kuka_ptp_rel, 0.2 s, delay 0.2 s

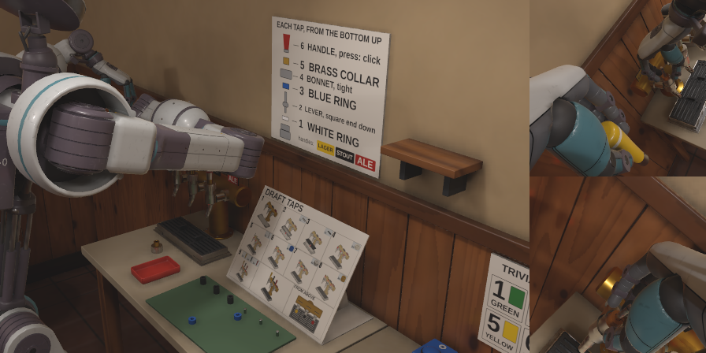R joints 84 -1 -87 91 31 -91 85, 630 308 249, 6 1 -100, 100 7 6, 27, tips 22 35 153, 34 82 154, 9 82 155. L joints 27 70 8 101 93 -84 -31, 575 544 408, 0 1 -100, -73 68 0, 20, tips 22 -34 153, 34 -75 155, 10 -74 154. Torso joints 542. Camera -506 -1230 947, 66 65 -37, 70 -71 0

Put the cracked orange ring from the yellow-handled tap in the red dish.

R: GRIP(14.9)
R: SET_thumb({thumb_x 0.1, thumb_y -2.3, thumb_z -0.8})
R: SET_index({index_x 0.1, index_y -4.5, index_z -0.1})
R: SET_middle({middle_x 0.0, middle_y -3.9, middle_z 0.1})
L: PTP_REL {A1 0.07, A2 0.00, A3 -0.07, A4 -0.03, A5 -0.01, A6 0.00, A7 0.00}
L: GRIP(4.8)
